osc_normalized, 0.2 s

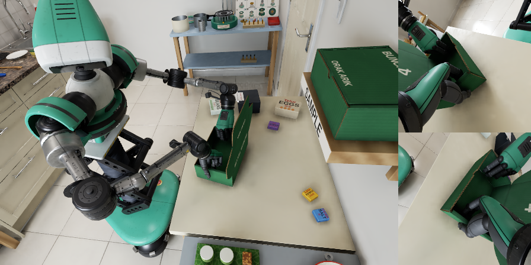R 532 -118 44, 11 -33 -94, 22 93 -30, 6, tips 16 32 123, 24 53 125, 6 53 124, -10 43 56, -22 42 51. L 569 99 42, 17 4 -98, 26 96 9, 9, tips 15 -33 124, 23 -58 125, 6 -56 123, -11 -48 64, -22 -42 51. Base. Camera 681 -636 784, -23 69 -69, 97 20 -11

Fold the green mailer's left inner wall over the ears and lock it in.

[0.000, 0.000, 0.000, 0.000, 0.000, 0.000, 1.00, 0.000, 0.000, 0.000, 0.000, 0.000, 0.000, 0.000, 0.000, 0.000, 0.000, 0.000, 0.000, 0.000, 0.000, 0.000, 0.003, -0.007, 0.014, -0.141, 0.014, 0.073, 1.00, 0.021, 0.005, 0.003, 0.000, 0.000, 0.000, 0.000, 0.000, 0.000, 0.000, 0.000, 0.000, 0.000, 0.000, 0.000, 0.000, 0.000, 0.000]
